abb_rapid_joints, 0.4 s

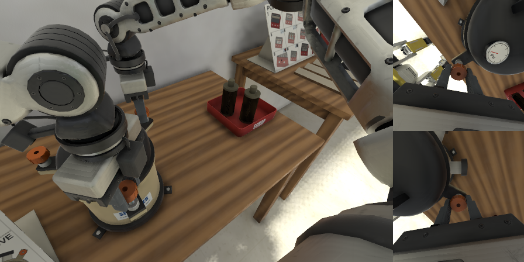R joints 114 18 -124 79 -61 71 150, 511 -101 197, 0 0 -100, 98 -19 0, 35. L joints 95 13 -86 116 97 -93 153, 299 -13 219, 0 1 -100, 77 -64 0, 34. Torso joints 372. Base. Camera 111 -39 508, 62 -34 -70, -48 -88 0
T_ROB_R: MoveAbsJ [113.7,17.9,-123.9,79.1,-61.4,70.9,150.3], vmax, fine, tool0;
T_ROB_R: g_MoveTo 34.7;
T_ROB_L: MoveAbsJ [95.2,13.1,-86.1,115.6,96.9,-92.8,152.8], vmax, fine, tool0;
T_ROB_L: g_MoveTo 34.1;
Set_torso [372.0];
Set_base [0.0,0.0,0.0];

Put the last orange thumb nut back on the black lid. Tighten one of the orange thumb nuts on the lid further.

T_ROB_R: g_MoveTo 0.4;
T_ROB_L: MoveAbsJ [93.7,13.1,-87.7,115.9,94.7,-91.6,152.9], vmax, fine, tool0;
T_ROB_L: g_MoveTo 0.0;
Set_base [0.1,0.0,0.0];
